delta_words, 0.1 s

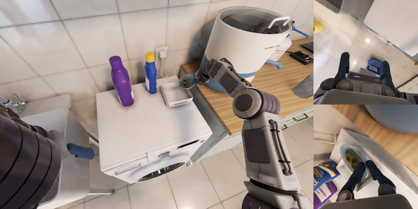R 231 514 540, -17 90 41, 90 30 -30, 3. L -179 269 46, 0 100 0, 82 0 57, 72. Base. Camera 1488, 0 81 59, 100 0 0

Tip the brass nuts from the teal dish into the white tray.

R away 3 tipaway 1 close 3 L right 0 tipaway 0 B500500500
